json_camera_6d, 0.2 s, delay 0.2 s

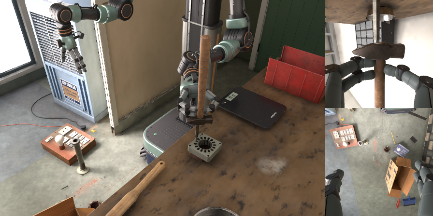R -406 -198 1324, 1 78 62, 74 41 -53, 126, tips 0 -75 146, 12 74 147, -12 74 147. L 107 15 830, 6 69 -72, 100 -9 -1, 11, tips 0 16 129, 12 -13 131, -12 -12 130. Camera 1562, -1 -78 -62
{"right": {"position": [-0.406, -0.198, 1.324], "rotation": [0.668, -0.469, 0.577, 0.744, 0.412, -0.526], "gripper": 0.126, "thumb": [0.000, -0.075, 0.146], "index": [0.012, 0.074, 0.147], "middle": [-0.012, 0.074, 0.147]}, "left": {"position": [0.107, 0.015, 0.830], "rotation": [0.071, 0.714, 0.697, 0.996, -0.093, -0.007], "gripper": 0.011, "thumb": [0.000, 0.016, 0.129], "index": [0.012, -0.013, 0.131], "middle": [-0.012, -0.012, 0.130]}}

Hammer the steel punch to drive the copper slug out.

{"right": {"position": [-0.406, -0.197, 1.324], "rotation": [0.668, -0.471, 0.577, 0.744, 0.412, -0.526], "gripper": 0.126, "thumb": [0.000, -0.075, 0.146], "index": [0.012, 0.074, 0.147], "middle": [-0.012, 0.074, 0.147]}, "left": {"position": [0.106, 0.012, 0.837], "rotation": [0.073, 0.711, 0.699, 0.995, -0.095, -0.007], "gripper": 0.000, "thumb": [0.000, 0.000, 0.118], "index": [0.012, 0.000, 0.123], "middle": [-0.012, 0.002, 0.121]}}
